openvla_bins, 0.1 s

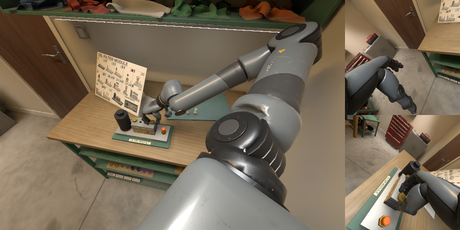R -101 35 651, 0 67 74, -98 -14 13, 27, tips 17 25 123, 25 69 124, 6 69 124, -13 40 66. L -548 212 307, 0 67 74, 74 50 -45, 96, tips 17 13 122, 29 -106 123, 6 -107 125, -18 -107 121. Base. Head -48 48. Camera 625, 0 -67 -74

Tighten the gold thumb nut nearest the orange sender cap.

128 128 128 127 115 115 74 128 128 128 128 128 128 128 128 128 128 128 128 128 128 128 128 128 128 255 128 128 128 128 128 128 128 128 128 128 128 128 128 128 128 128 128
